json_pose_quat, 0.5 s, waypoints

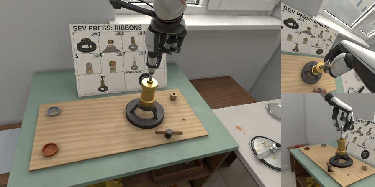R 763 -133 246, 0 1 -100, 77 -64 -1, 16, tips 20 46 176, 34 82 178, 9 83 178, -15 61 80, -31 60 72. Camera 343 163 559, 64 -40 -65, -46 -88 10
{"arm": {"position": [0.763, -0.133, 0.246], "rotation": [0.005, -0.905, -0.425, -0.001], "gripper": 0.016, "thumb": [0.020, 0.046, 0.176], "index": [0.034, 0.082, 0.178], "middle": [0.009, 0.083, 0.178], "ring": [-0.015, 0.061, 0.080], "little": [-0.031, 0.060, 0.072]}}

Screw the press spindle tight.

{"arm": {"position": [0.763, -0.133, 0.247], "rotation": [-0.001, -0.999, -0.049, 0.006], "gripper": 0.001, "thumb": [0.023, 0.064, 0.171], "index": [0.032, 0.072, 0.174], "middle": [0.008, 0.075, 0.174], "ring": [-0.015, 0.062, 0.079]}}
